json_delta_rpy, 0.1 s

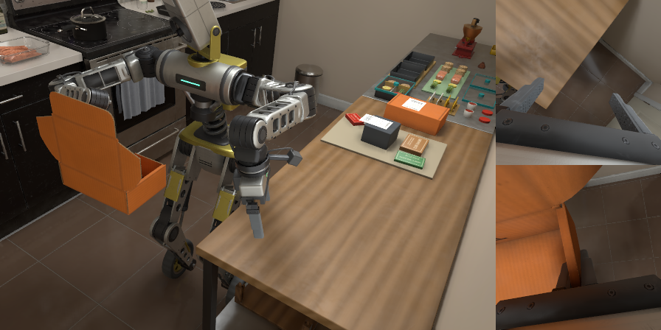R 499 -117 972, 45 0 -89, 1 -100 1, 9. L 506 468 1089, -12 18 -98, 94 35 -5, 110. Base. Camera 1157 743 1684, -75 -37 -56, -48 87 7

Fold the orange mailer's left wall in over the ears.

{"right": {"grip": 0.00}, "base": {"forward": 0.0, "left": 0.0, "turn_left": -1.3}}
